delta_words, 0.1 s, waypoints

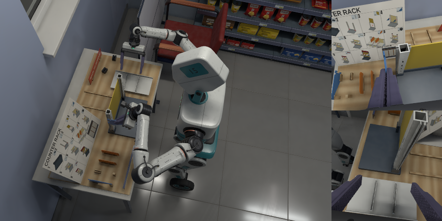R -112 1569 1033, -10 84 -53, -98 0 19, 114. L -163 1471 628, -57 82 10, 19 1 98, 2. Base. Camera 1792, 6 90 43, 100 -7 0

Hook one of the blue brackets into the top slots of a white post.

R left 2 down 70 away 20 tipaway 2 tipright 1 L right 45 up 9 away 61 tipaway 0 close 2 B500500500
